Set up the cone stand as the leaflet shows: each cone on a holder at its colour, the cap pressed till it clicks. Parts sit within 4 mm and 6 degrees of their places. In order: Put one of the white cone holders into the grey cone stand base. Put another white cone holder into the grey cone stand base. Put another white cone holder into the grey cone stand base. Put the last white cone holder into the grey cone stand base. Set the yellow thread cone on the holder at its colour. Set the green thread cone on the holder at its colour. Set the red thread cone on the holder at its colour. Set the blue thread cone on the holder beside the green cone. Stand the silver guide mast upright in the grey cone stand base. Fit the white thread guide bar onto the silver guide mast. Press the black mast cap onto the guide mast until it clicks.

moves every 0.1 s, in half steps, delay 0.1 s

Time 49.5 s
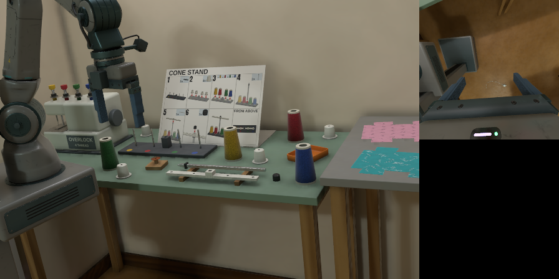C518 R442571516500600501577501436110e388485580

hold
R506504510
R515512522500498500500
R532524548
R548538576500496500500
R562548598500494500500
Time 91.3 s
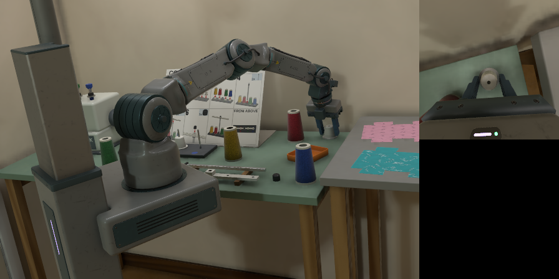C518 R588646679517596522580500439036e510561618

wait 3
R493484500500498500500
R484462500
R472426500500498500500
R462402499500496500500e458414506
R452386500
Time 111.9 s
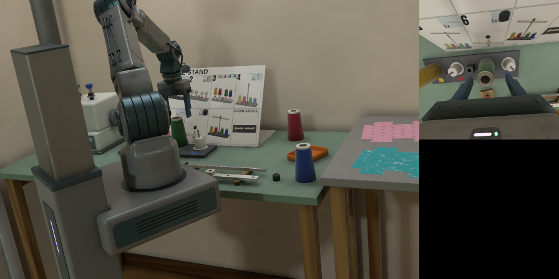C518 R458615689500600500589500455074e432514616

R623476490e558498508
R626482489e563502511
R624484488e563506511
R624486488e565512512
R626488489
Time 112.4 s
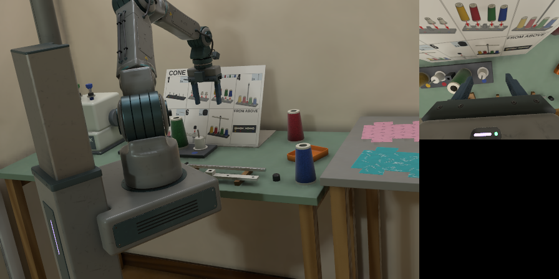C518 R488607686500600500589500454074e446513618

R627490488
R624490488
R624492488
R626496489
R626504489
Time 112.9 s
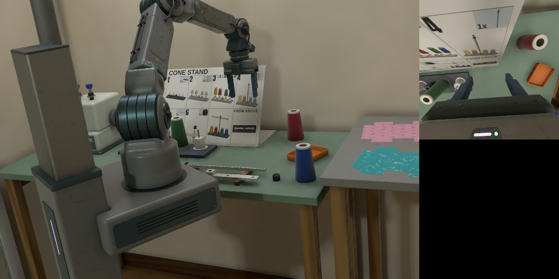C518 R520604684500600500589500454074e465519620

R623516490
R614528490e579562511
R594546489
R568556493
R543548497
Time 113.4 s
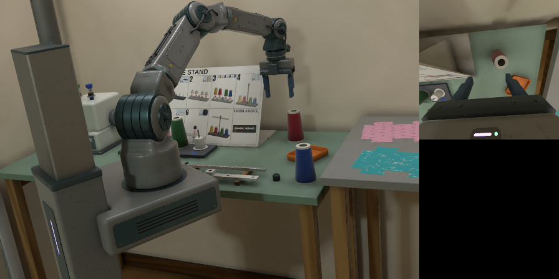C518 R549610681499600500589500454074e486533623

R526530499
R510512499
R503504499
hold
hold
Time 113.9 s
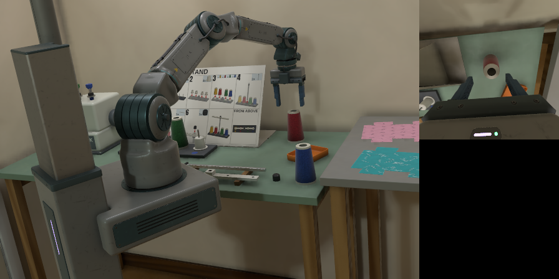C518 R555617680500600500589500454074e491539623

hold
R508516502
R513536505
R513556505
R507558504
R503544502
R503528499
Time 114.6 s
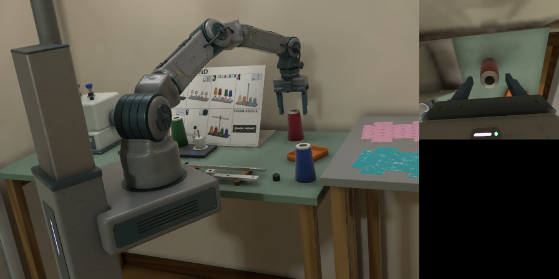C518 R558626681500600500589500454074e494546625

hold
R500504500
hold
R500500500500500500460
hold
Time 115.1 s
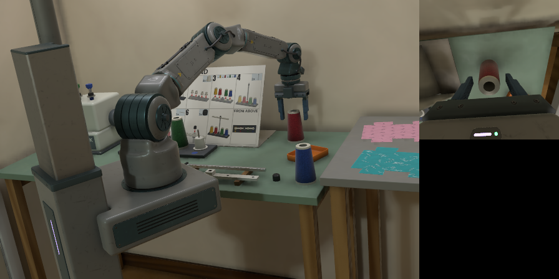C518 R558630681500600500589500454074e495548625

hold
hold
hold
hold
R489486491
R476470482
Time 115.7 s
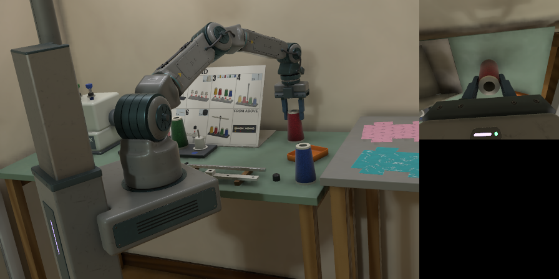C518 R558630681500600500589500454045e495547625

R457442466
R441424454e432398482
R420414454
R404416466
R392428484
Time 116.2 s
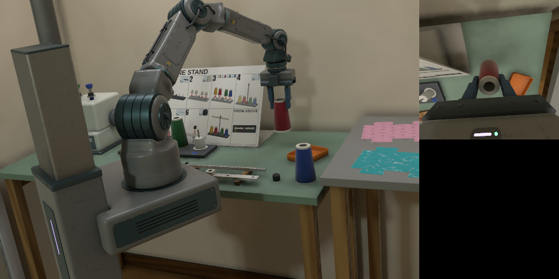C518 R543614672500600501589500454045e481527621

R383440502
R377450517
R376456528
R374464534e425474487
R374470538e427484490
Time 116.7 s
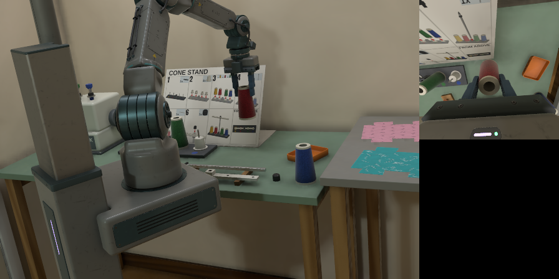C518 R514601675500600500589500454045e461510614

R373472540
R376472539
R377472542
R377474542
R375480541
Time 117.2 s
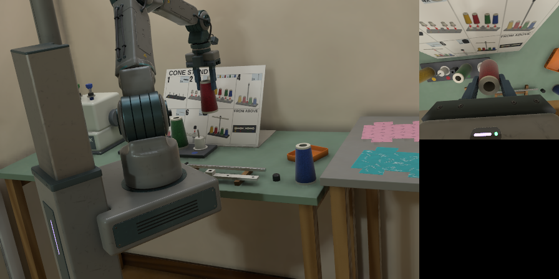C518 R482594685500600500589500454045e445507611

R373486540
R373496540e444520509
R375506541e444528514
R379526539
R387542536
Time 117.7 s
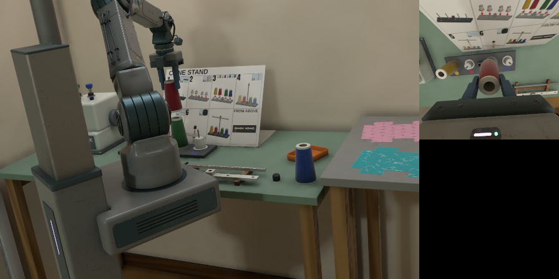C518 R450592696500600500589500454045e431511613

R400552530
R417552524
R444540516
R466526511
R486510504
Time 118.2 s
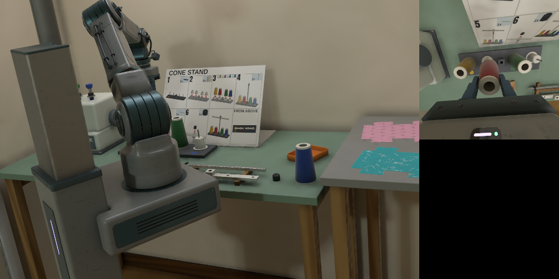C518 R429604702500600500589500454045e422520618

hold
hold
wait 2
R500512500
R502526501
R503544499
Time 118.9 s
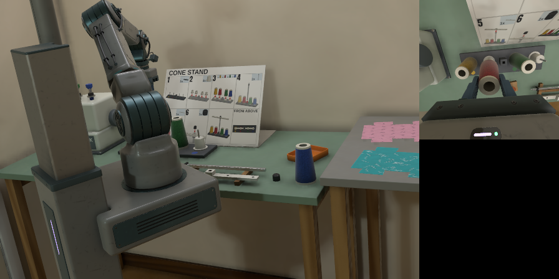C518 R428605702500600500589500454045e421522619

R503552499
R501556498e490522513
R500554500e489524512
R498544499
R499534497
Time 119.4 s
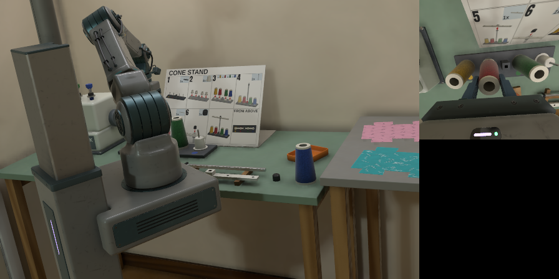C518 R429618703500600500589500454045e419527622

R500524500
R501520498500500500525
hold
R500502500
hold
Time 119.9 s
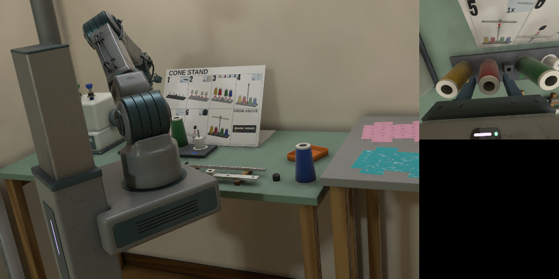C518 R429625702500600500589500454070e419529623

hold
hold
R501482498
R505460496500500500504
R519434483
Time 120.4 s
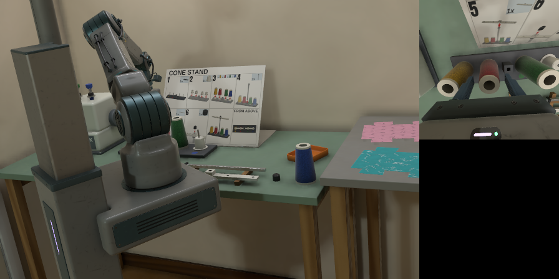C518 R429623703500600500589500454070e419529623

R539420465
R563426442
R581444424e527424444
R593468415e531432446
R596482412e536440449
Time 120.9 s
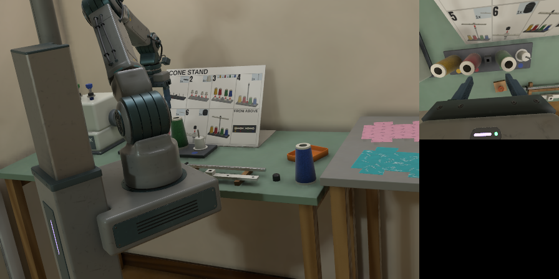C518 R442607690500600500589500454074e424513613

R598496409e540448454
R598502409e543454458
R597508408e543462462
R598510409e545466466
R598512409e545472470
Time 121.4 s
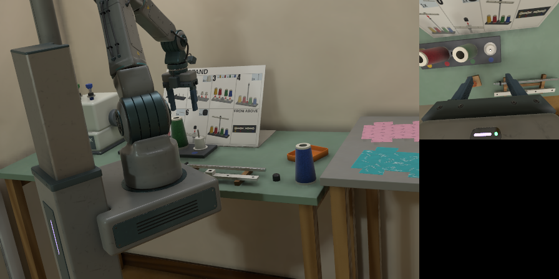C518 R467607667500600500589500455074e434500601

R598512409e545476473
R597514408
R597514408
R597514411
R597512411
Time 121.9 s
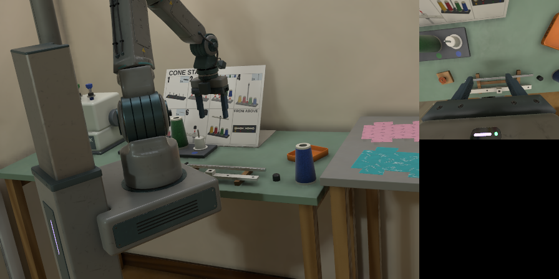C518 R491610643500600500589501455074e447494594

R597512411e546494487
R597512408
R597512408
R598512409
R598512409
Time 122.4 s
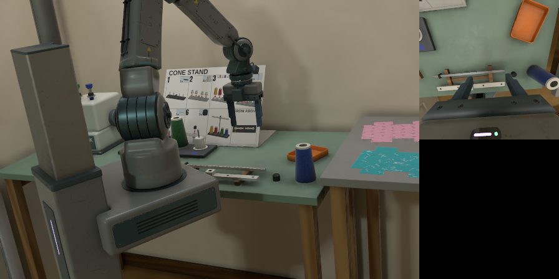C518 R516613621500600501589501455074e460492590

R597512408498500499500e559512497
R597510408e561514498
R595508411
R586508418
R574508432
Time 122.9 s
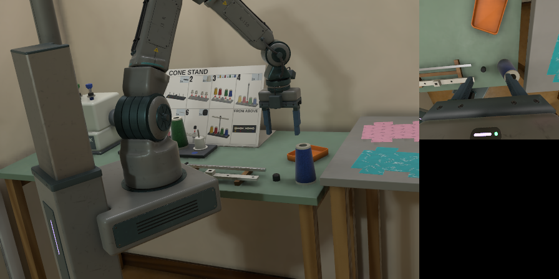C518 R540616598500600500589500455074e476495588

R551506451
R533502471
R515500486
R505500496
hold
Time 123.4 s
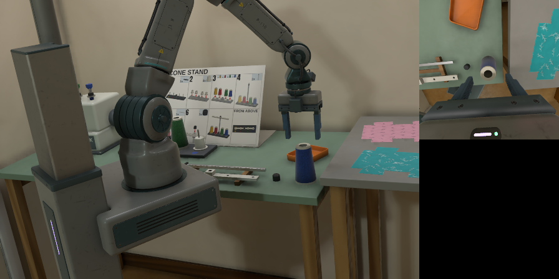C518 R550617589500600500589500455074e486498586

hold
hold
R499518502
R497538505
R497554505
R498558503e528530523
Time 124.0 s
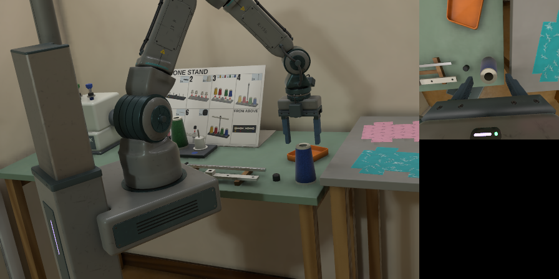C518 R549622589500600500589500455074e488499587

R500546500
R500528500
R500510500
hold
hold
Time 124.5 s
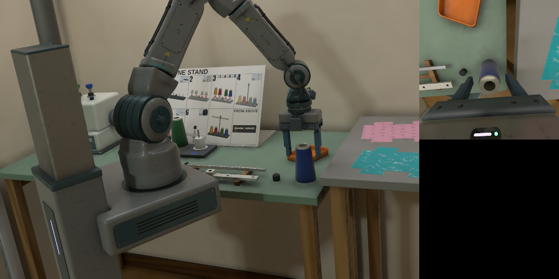C518 R549630589500600500589500455074e493504591

R500500500500500500460
hold
hold
hold
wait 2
R491490511
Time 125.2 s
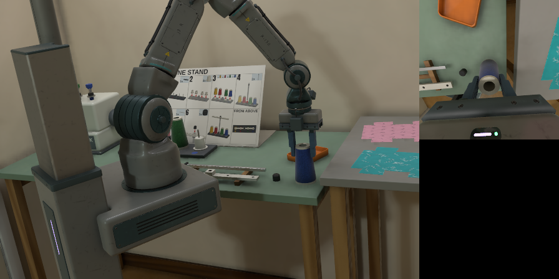C518 R549630589500600500589500455045e493504591

R478476526
R458460550
R440450569
R428450585
R420456595
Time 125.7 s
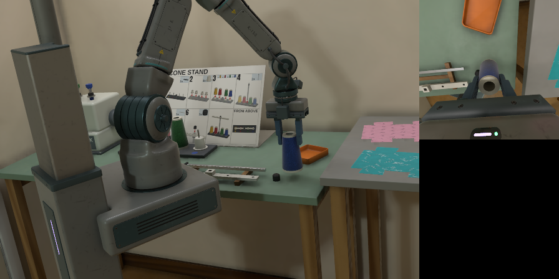C518 R540622601500600500589500455045e483500591

R418466598e423484513
R416468597e428488514
R416472597e435492513
R416472597e441494510
R417474600e445500512
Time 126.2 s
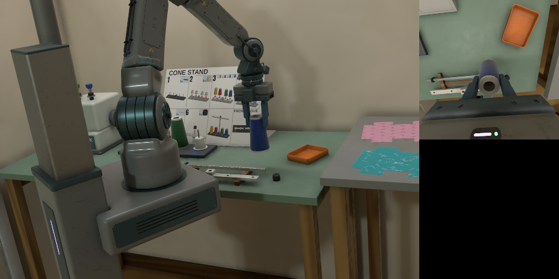C518 R519614625500600499589500455045e464495594

R417474600e446504513
R415474599e450506515
R416474597e453510517
R415476599e456514521
R415478599502500501500e456518525
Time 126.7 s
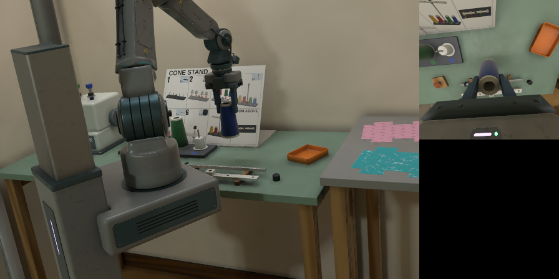C518 R498607650500600499589499455045e450496598

R415480599
R417486596
R425496586
R437504574
R456506553
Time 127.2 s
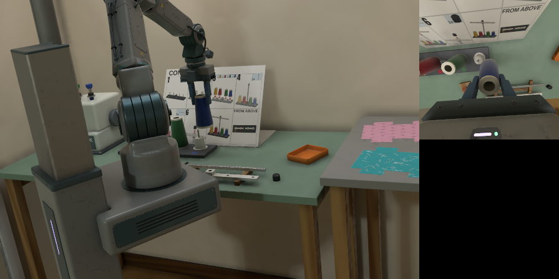C518 R478604674500600499589500454045e441503606

R472506532
R488504514
hold
hold
R500498500
R500498500
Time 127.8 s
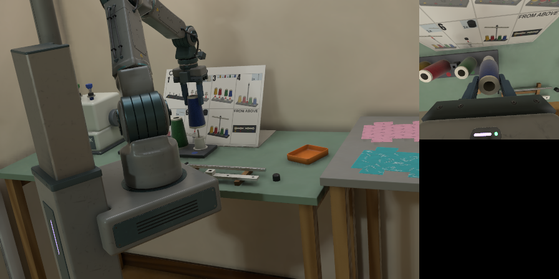C518 R473605680500600500589500454045e438506610

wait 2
R500512500
R500526500e493514512
R499544502
R499552502
R500556500
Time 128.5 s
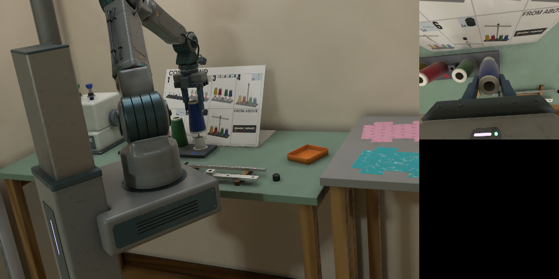C518 R472611680500600500589500454045e437509612

R501554498
R498544499
R500534500
R500524500
R501520498500500500525
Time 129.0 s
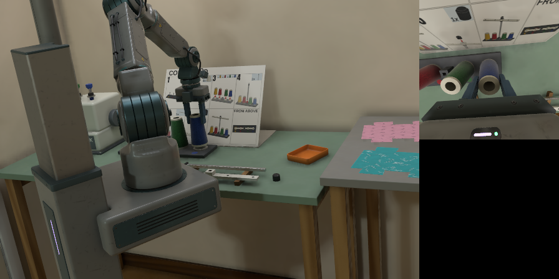C518 R472623680500600500589500454045e438514617

hold
R500504500
R500500500
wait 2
R500482500
R502462497500498500500
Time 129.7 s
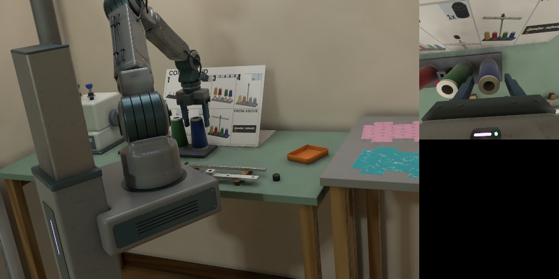C518 R472625680500600500589500454070e438515618

R508436477495488497500
R519426451487476495500e495460460
R530428420479462493500e496456454
R540440398471452490460
R543450389467444490500
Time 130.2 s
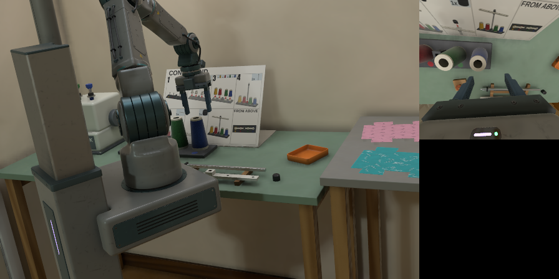C518 R477609669505599490596493473070e438507610

R545456390467442490500
R545470394467444490500
R542488402466444487500
R539512412466442487500e486492485
R536534421468442488500e479502500
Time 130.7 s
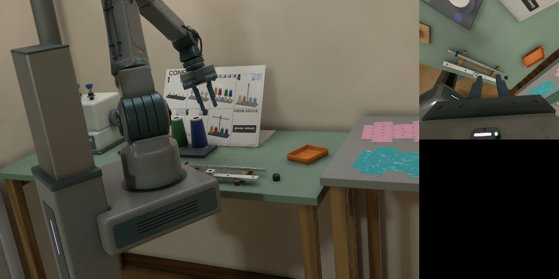C518 R487602643524592470595484525030e439497598

R533558431467444490500
R529578441468444488500
R525596448468442488500
R522602453469444489500
R521596459471450490500
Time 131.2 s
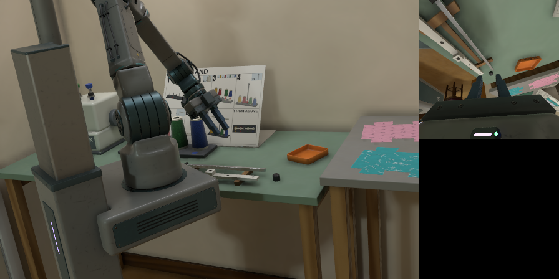C518 R495620627549579464569490572030e433503604

R516582468477458492500
R510558478484470495500
R506536485490482497500
R504516493496490500500
hold
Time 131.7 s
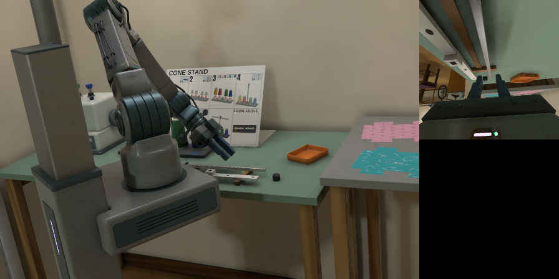C518 R499636620563571467546500589030e423518617

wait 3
R500500500
hold
hold
R502518501
R502536501e486538524
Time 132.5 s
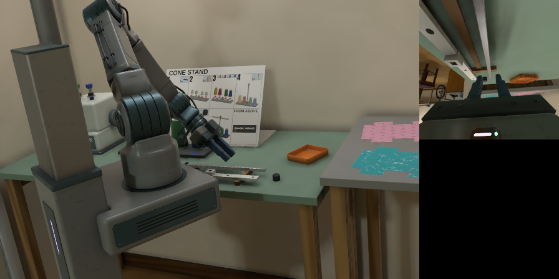C518 R499636620563571468545500589030e423519617

R502548501e485550530
R499546502e490544526
R500532500e496530519
R500516500e498516508
R500506500e498508503
